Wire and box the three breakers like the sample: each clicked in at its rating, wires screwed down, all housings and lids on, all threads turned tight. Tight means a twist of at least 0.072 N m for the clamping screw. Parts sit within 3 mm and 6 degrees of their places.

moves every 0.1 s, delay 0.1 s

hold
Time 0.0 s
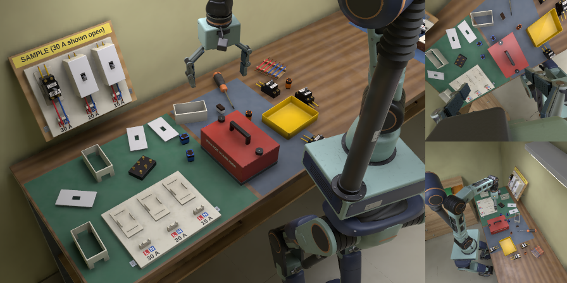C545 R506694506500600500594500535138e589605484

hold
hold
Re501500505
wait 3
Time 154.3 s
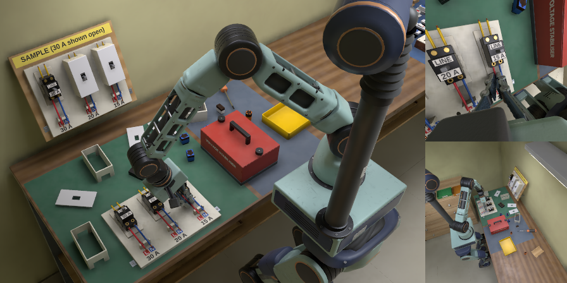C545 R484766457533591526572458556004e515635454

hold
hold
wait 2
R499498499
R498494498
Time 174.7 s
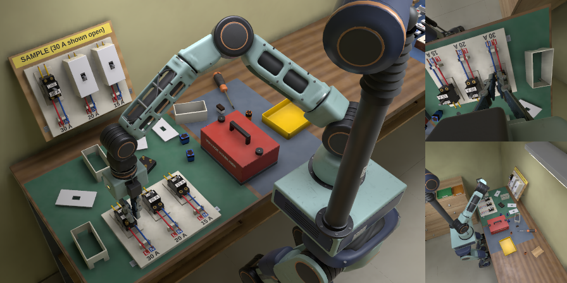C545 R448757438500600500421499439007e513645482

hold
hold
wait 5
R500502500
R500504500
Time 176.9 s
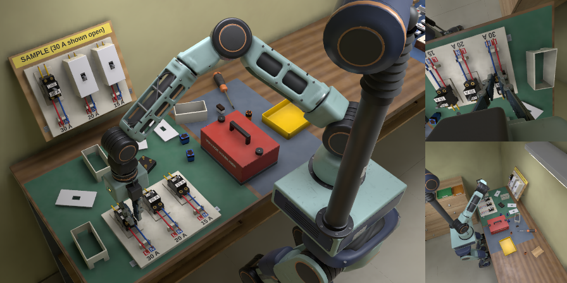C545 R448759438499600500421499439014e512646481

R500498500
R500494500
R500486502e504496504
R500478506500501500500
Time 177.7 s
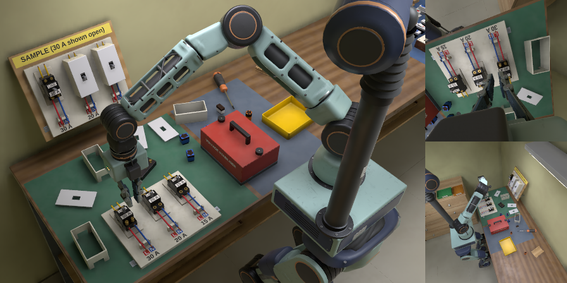C545 R449745451500600500416500446015e520639488

R503496563500514500500
R503505564500514499500
R503515561500513499500
R503523555500512500500
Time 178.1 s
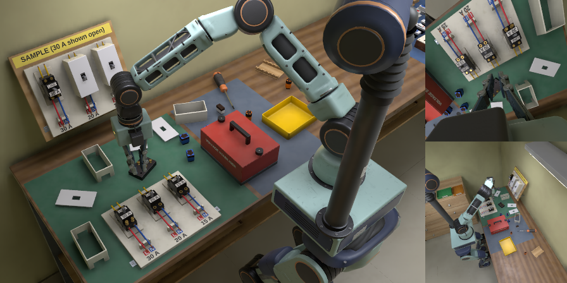C545 R450747478500600499407500464015e527639498

R502527543501509500500
R501525528501506500500
R500520515
R500512506
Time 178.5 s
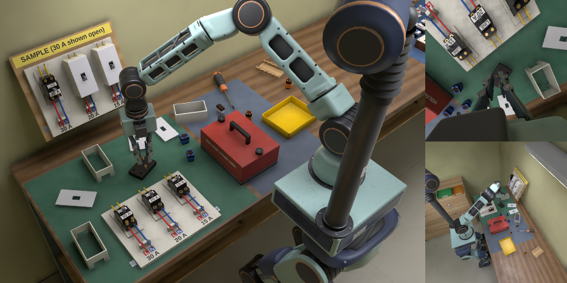C545 R451757492500600500404500474015e527644504

R500505501
hold
R500500500500501500500
R500500500
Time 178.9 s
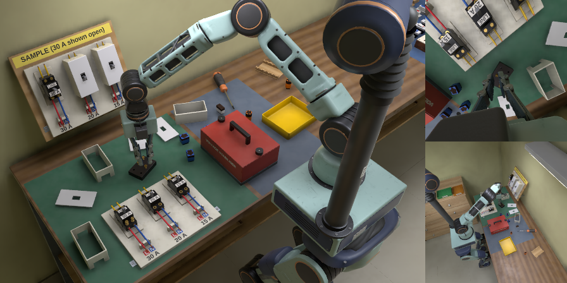C545 R451758492500600500403500474015e526645504

R500500500500500500500
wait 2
R500506500
R500512500e497508504
R500515500
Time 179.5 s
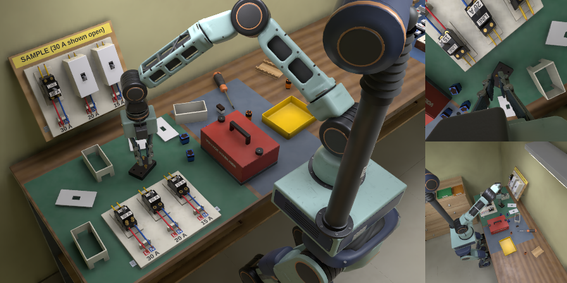C545 R451760492500600500403500474015e525647505

R500514501
R501511500
R500508500
hold
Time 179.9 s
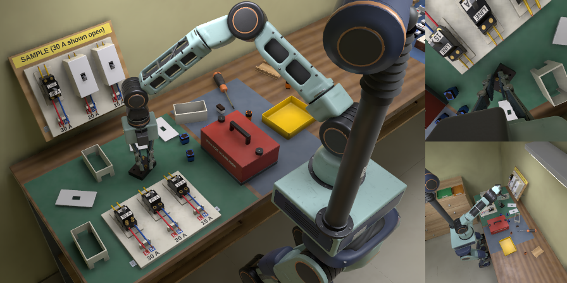C545 R451766492500600500403500474015e524649505

hold
hold
hold
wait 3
R500500500500501500485
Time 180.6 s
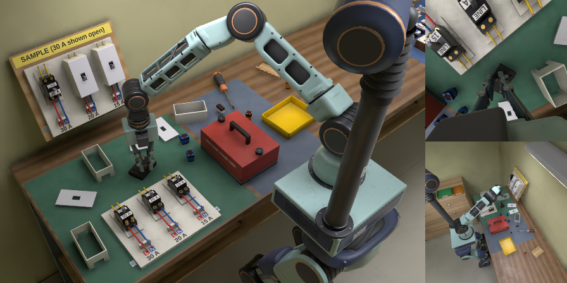C545 R451766492500600500403500474015e524649505

hold
R500500500500500500500
hold
hold
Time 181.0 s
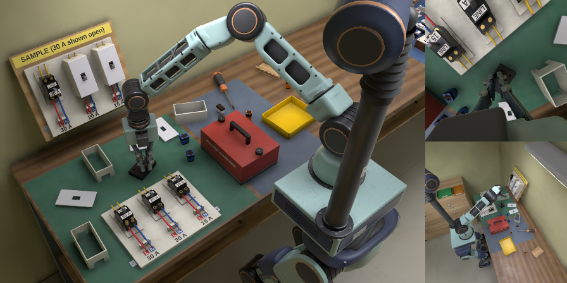C545 R451766492500600500403500475008e524649505

hold
hold
hold
R500497500
R500493500
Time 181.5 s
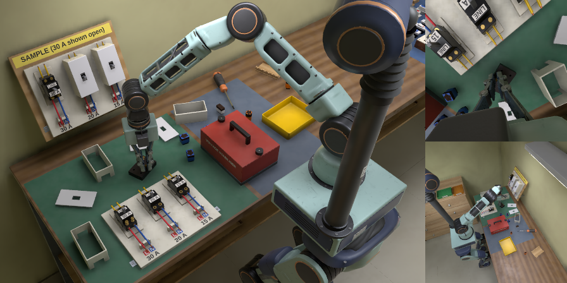C545 R451766492500600500403500475007e524649505

R500486500
R500479499
R502470495500498500500
R504464488500497500500
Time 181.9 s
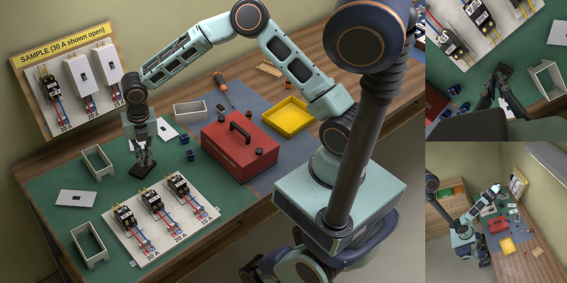C545 R451757491500600500404500474007e527644504

R506462477500494500500
R509465466500491499500
R513473454500487499500
R515484447500485499500
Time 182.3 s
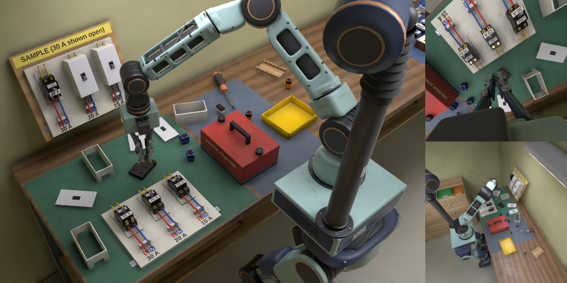C545 R454743480499600500407500464007e531636500

R515497445500485500500
R515507447499486500500e494498488
R513517455499488500500
R509524467499491500500
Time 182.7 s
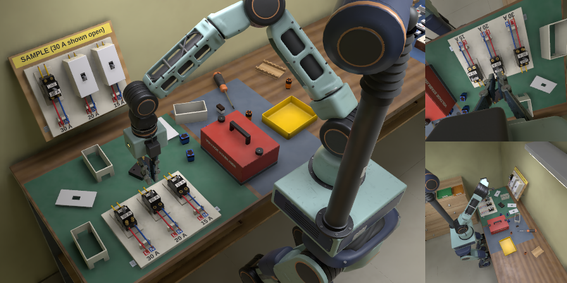C545 R461744455499600501418500443007e529632492

R505525481499495500500
R503523491499497500500
R501518498500499500500
R500511500
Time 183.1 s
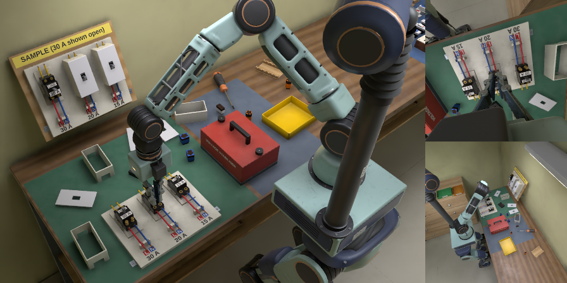C545 R463753450500600500421500438007e525635490

R500505500
hold
hold
hold
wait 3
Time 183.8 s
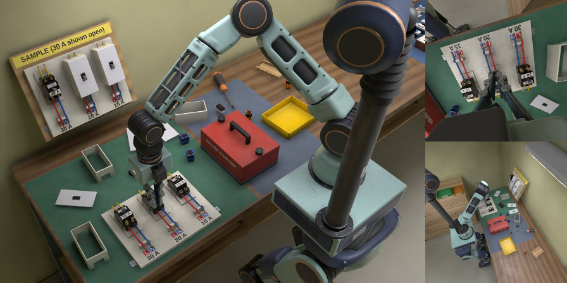C545 R463755450500600500421500438007e524636490

R499501500
R499503500
R500504500
R500505500
R500504500
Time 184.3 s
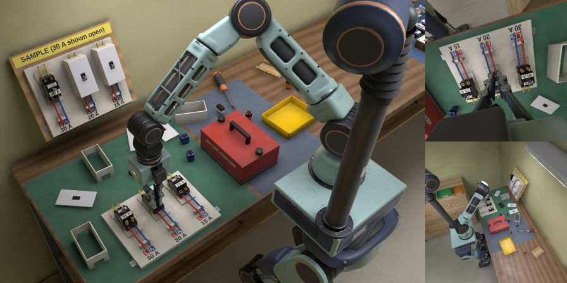C545 R463757450500600500421500438007e523637490

hold
R500501500
hold
hold
hold
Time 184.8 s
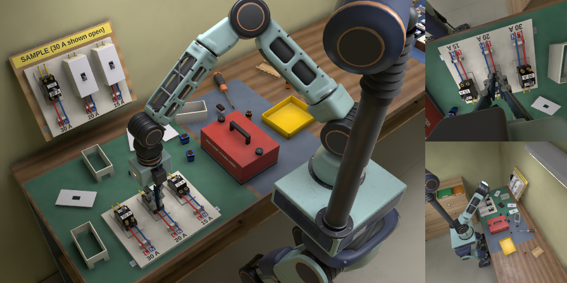C545 R463757450500600500421500438007e523637490

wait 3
R500502500
R500504500
R500505500
R500504500
hold
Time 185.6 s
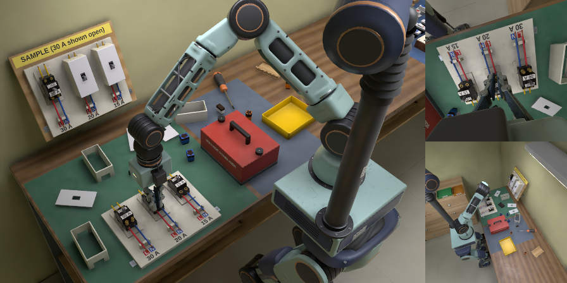C545 R463759450500600500421500438007e522638490

R500501500
hold
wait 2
R500500500500500500510
R500500500500500500508
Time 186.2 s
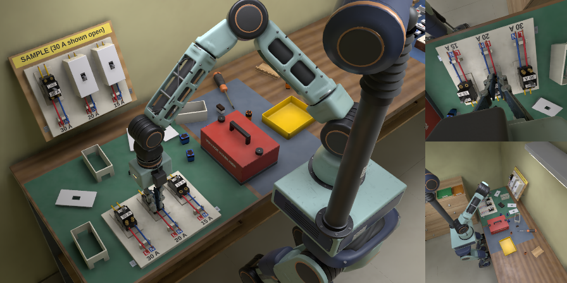C545 R463759450500600500421500438007e522638490

hold
hold
hold
hold
R500497500
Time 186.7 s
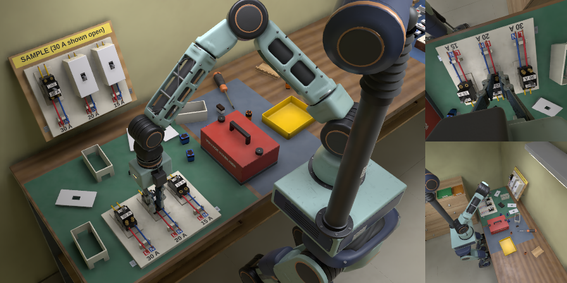C545 R463759450500600500421500438016e522638490

R500493500
R500486501
R499480504500501500500
R497475513500503500500
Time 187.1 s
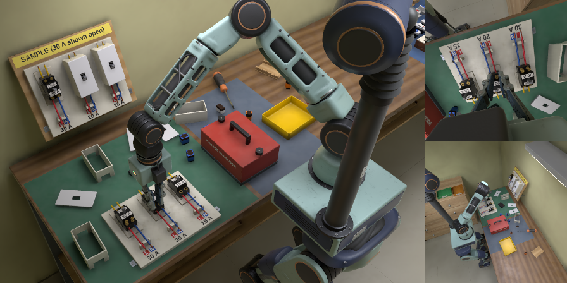C545 R463754450499600500421500439015e525635490

R496473525500506500500
R493477540500510500500
R491484551499512499500
R489495558500514499500
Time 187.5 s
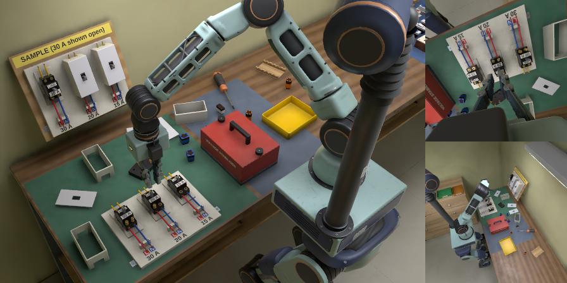C545 R460744466500600500413500450016e532632496

R489505559500515500500
R490515556500514500500
R491523550500512500500e496521520
R493527538501509500500e494521516
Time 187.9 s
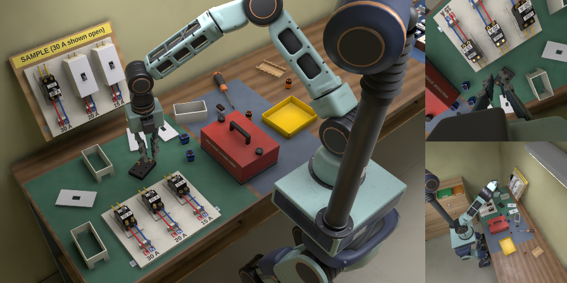C545 R455749490500600499405500469015e532639504

R496526526501506500500
R497518513501503501500
R499511505
R500505501
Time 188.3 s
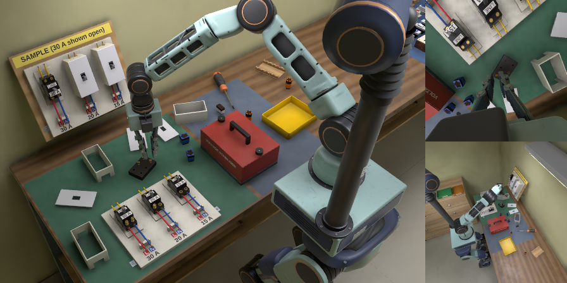C545 R454758498500600500403500474015e530644507

hold
hold
hold
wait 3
R500506500
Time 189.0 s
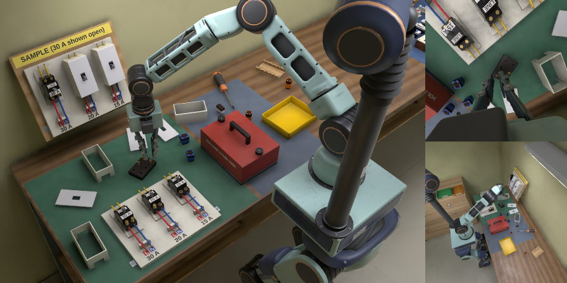C545 R454758498500600500403500474015e530644507

R500512500
R499516500
R500516500
R500512500
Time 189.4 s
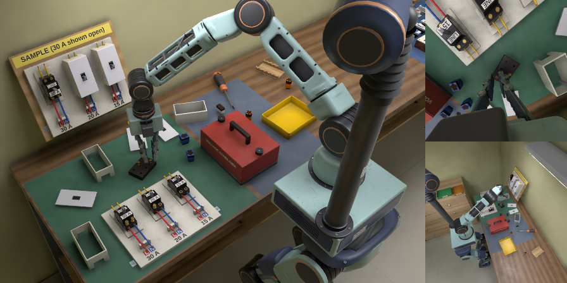C545 R454762498500600500403500474016e528646508

R500506500
R500503500
R500501500
hold
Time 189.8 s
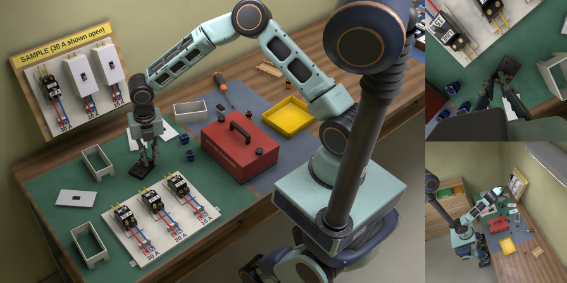C545 R454766498500600500403500474015e527648508

hold
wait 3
R500500500500500500485
hold
hold
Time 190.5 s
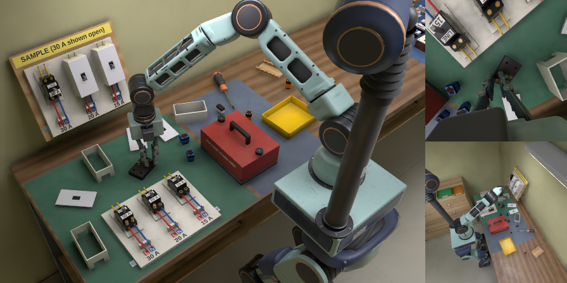C545 R454766498500600500403500474009e527648508

hold
hold
hold
hold
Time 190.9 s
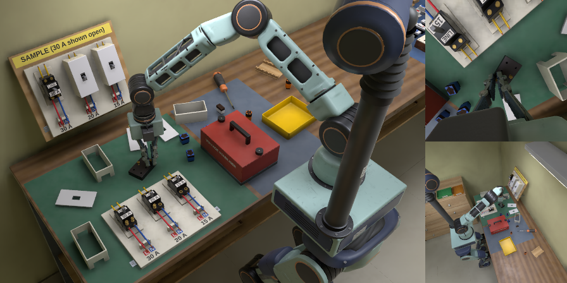C545 R454766498500600500403500474007e527648508

hold
R500497500
R500493500
R500485500
R500478499
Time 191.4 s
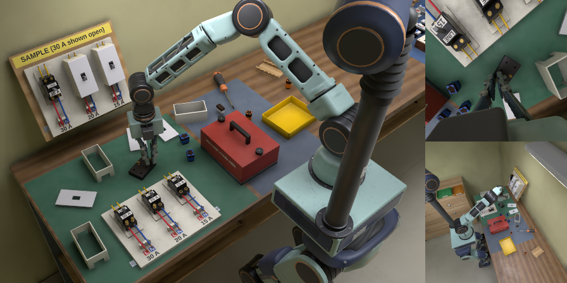C545 R454764498500600500403500474007e528647508

R502469494500499499500
R504464487500497499500
R507462475500493500500
R510465463500490500500
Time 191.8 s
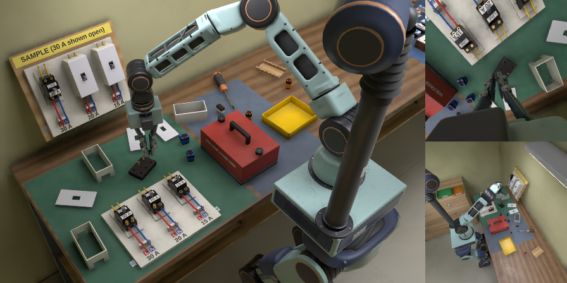C545 R455750494500600500404500471007e531640505

R513474452500488500500
R515484443499486499500e503485484
R515497441499485499500e497492485
R514507445500486500500e492497485
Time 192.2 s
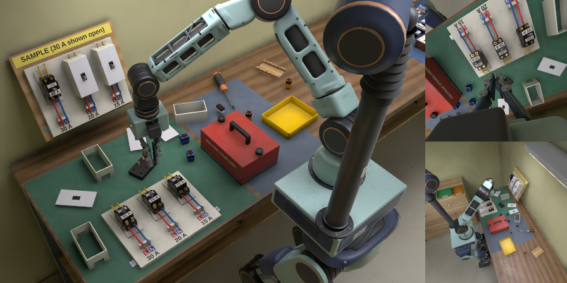C545 R462741469500600500413500451007e535630496

R512517453500488500500e488501487
R510523465499491500500
R506526479499495500500
R503524491499498500500
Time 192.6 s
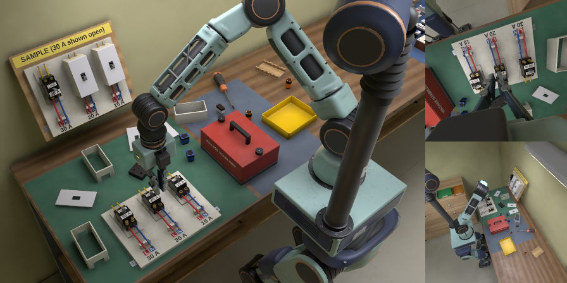C545 R466750453500600501421500439007e529632492

R501518497
R500512500
hold
R500501500
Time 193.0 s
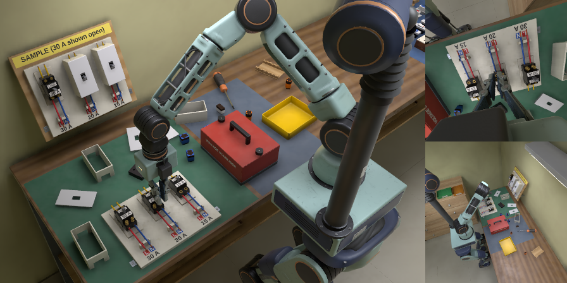C545 R466755452500600500421500439007e527634492

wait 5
R500501500
R500503500
R500504500
R500505500
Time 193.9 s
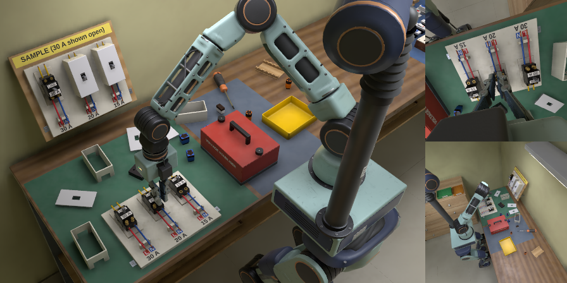C545 R466756452500600500421500439007e526635492

R500504500
R500503500
hold
hold
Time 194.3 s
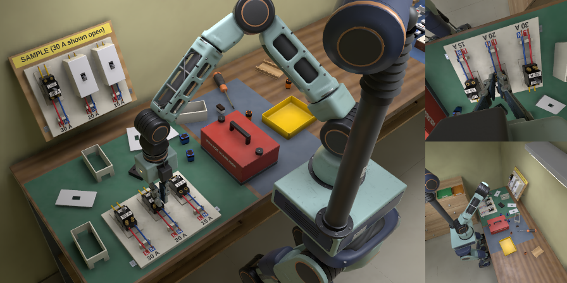C545 R466758453500600500421500439007e525635492

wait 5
R500502500
R500503500
R500504500
R500504500
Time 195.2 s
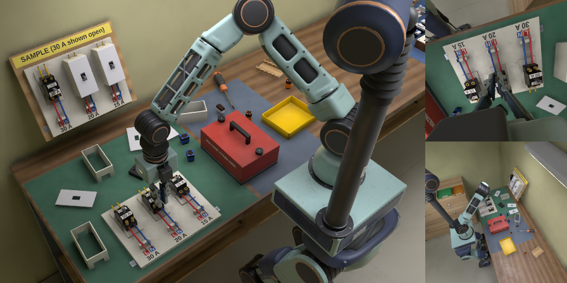C545 R466758452500600500421500439007e525636492

hold
hold
hold
R500501500500499500510
R500501500500499500507
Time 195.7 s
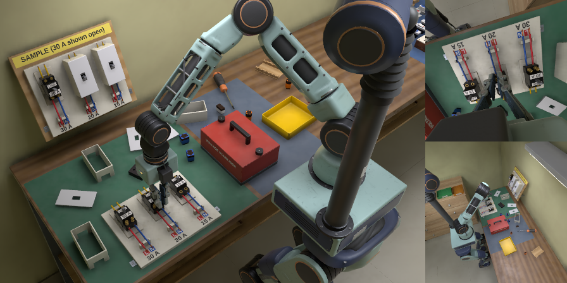C545 R466759452499600500421499439007e525636492

hold
R499502500
hold
hold
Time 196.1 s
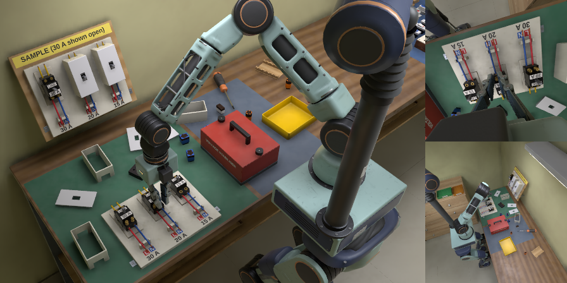C545 R466759452499600500421499438014e525636492

R500499501
R500495501
R499487501500501500500
R498480503500502500500
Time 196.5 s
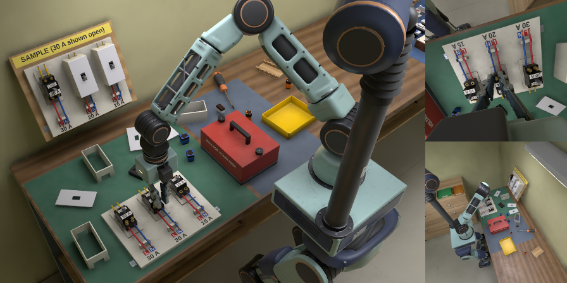C545 R466757453499600500421499438015e526635492

R494475512500505500500
R489473523500510500500
R483478535500515499500
R476484545500520499500
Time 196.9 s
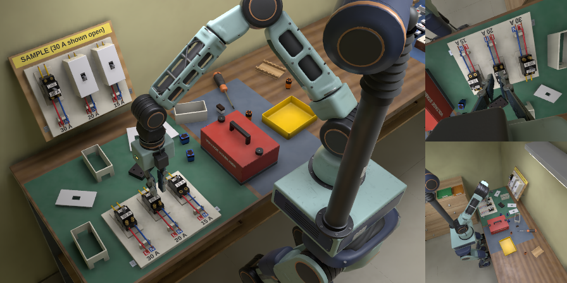C545 R463747460499600500415499447015e531631494

R473495552500523499500
R472505555500524500500
R474516551501523500500
R477523544501520500500e486527513
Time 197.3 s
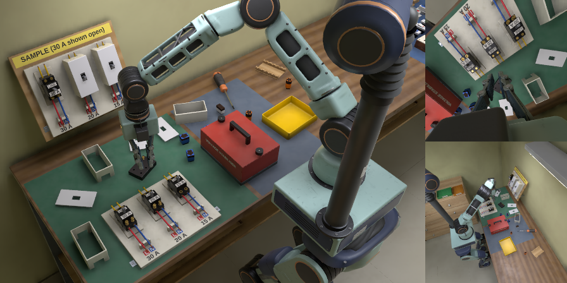C545 R452745479500600499403500475015e529636498

R482526533501515501500
R488525524501510501500
R494519512501505501500
R497512504
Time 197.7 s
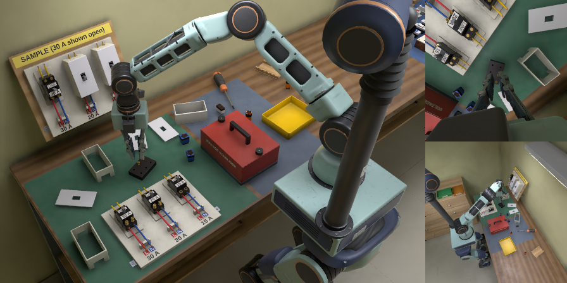C545 R444756495501600500400501499015e523648503

R499505501
R500501500
hold
R500500500500501500500
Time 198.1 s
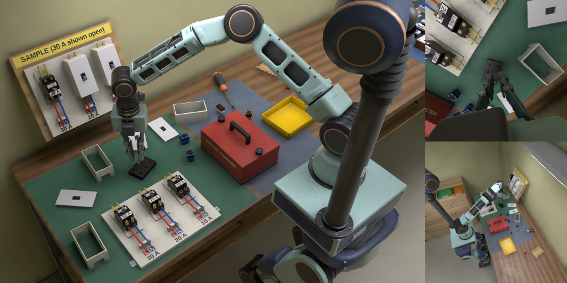C545 R444758496500600500400500500015e522649503

hold
hold
hold
R501506499
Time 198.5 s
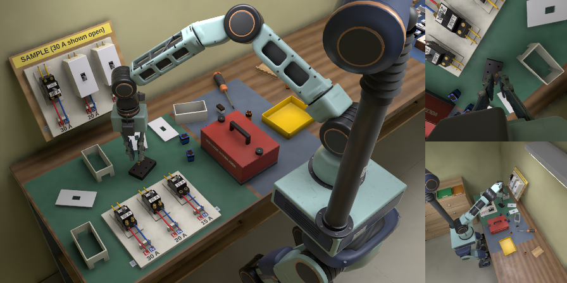C545 R444758496500600500400500501015e522649503

R501512499500501500500
R501516499
R500516500
R500513500
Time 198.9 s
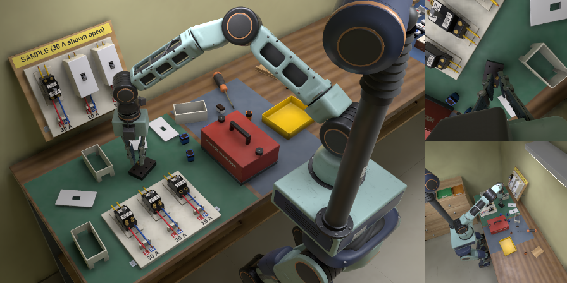C545 R444764495500600500400500501015e521652503

R500507501
R500502500
R500501500
hold
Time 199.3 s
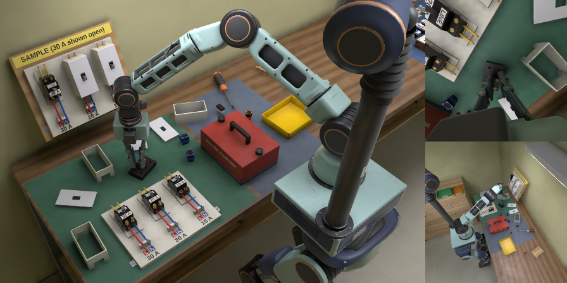C545 R444766496500600500400500502015e520653503

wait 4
R500500500500500500485
hold
hold
hold
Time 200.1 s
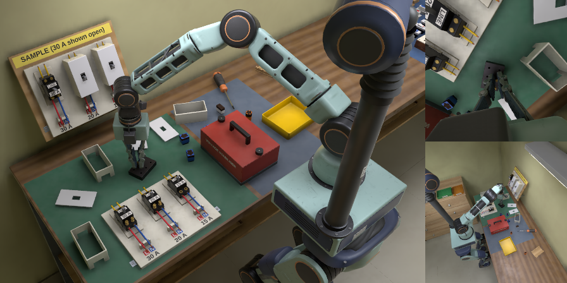C545 R444766496500600500400500501008e520653503

hold
hold
hold
hold
R500497500
